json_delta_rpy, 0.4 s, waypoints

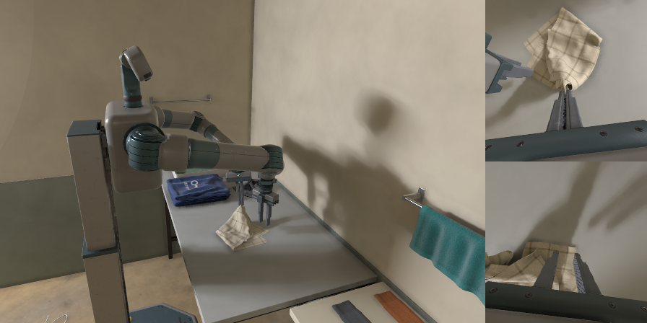R 619 25 54, 0 0 -100, 46 -89 0, 33. L 545 156 103, 0 -28 -96, -90 42 -12, 2. Base. Camera 12 -1212 900, 34 87 -36, 93 -36 2

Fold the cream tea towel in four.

{"right": {"position": {"x": 1.2, "y": -0.7, "z": -13.5}}, "left": {"position": {"x": 0.6, "y": 0.0, "z": 0.0}, "rotation": {"roll": 0.0, "pitch": 0.0, "yaw": 0.2}, "grip": 0.00}, "base": {"forward": 0.0, "left": 0.1, "turn_left": 0.0}}
